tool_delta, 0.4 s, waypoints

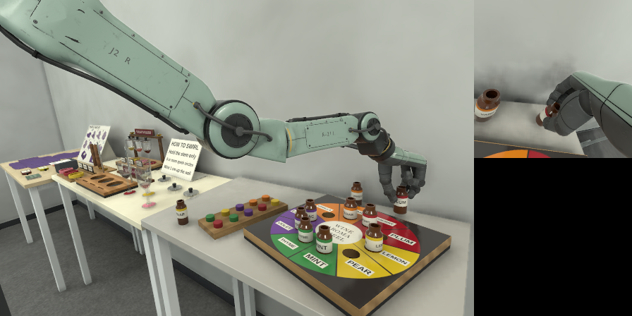R 432 311 680, 17 98 5, 94 -17 28, 26, tips 20 30 149, 31 76 150, 8 76 150, -13 50 70. Base. Camera 384, -2 24 97, 100 8 0

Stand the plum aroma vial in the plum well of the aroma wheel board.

R482477444501499504485t500511498i499495498m500496498r500502498 B500500500
